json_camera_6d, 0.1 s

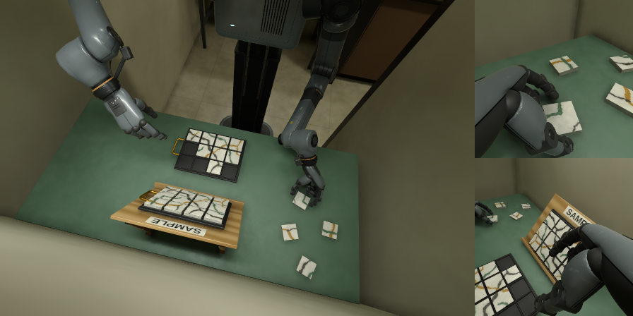R -230 -91 634, 33 22 92, 36 87 -34, 42, tips 17 6 124, 27 86 125, 6 44 75, -13 40 66. L 247 146 833, -36 78 51, -88 -47 9, 41, tips 17 -7 124, 27 -85 125, 6 -44 75, -13 -41 66. Base. Camera 825, 5 -42 -91
{"right": {"position": [-0.230, -0.091, 0.634], "rotation": [0.874, -0.440, -0.207, 0.358, 0.870, -0.337], "gripper": 0.042, "thumb": [0.017, 0.006, 0.124], "index": [0.027, 0.086, 0.125], "middle": [0.006, 0.044, 0.075], "ring": [-0.013, 0.040, 0.066]}, "left": {"position": [0.247, 0.146, 0.833], "rotation": [-0.305, 0.419, -0.855, -0.881, -0.466, 0.086], "gripper": 0.041, "thumb": [0.017, -0.007, 0.124], "index": [0.027, -0.085, 0.125], "middle": [0.006, -0.044, 0.075], "ring": [-0.013, -0.041, 0.066]}, "base": [0.000, 0.000, 0.000]}

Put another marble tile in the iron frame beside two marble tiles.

{"right": {"position": [-0.230, -0.091, 0.634], "rotation": [0.873, -0.441, -0.208, 0.360, 0.870, -0.336], "gripper": 0.042, "thumb": [0.017, 0.007, 0.124], "index": [0.027, 0.086, 0.125], "middle": [0.006, 0.044, 0.075], "ring": [-0.013, 0.040, 0.066]}, "left": {"position": [0.244, 0.152, 0.840], "rotation": [-0.304, 0.419, -0.856, -0.881, -0.466, 0.086], "gripper": 0.035, "thumb": [0.017, -0.009, 0.124], "index": [0.027, -0.081, 0.125], "middle": [0.006, -0.044, 0.076], "ring": [-0.013, -0.041, 0.067]}, "base": [0.000, 0.000, 0.000]}
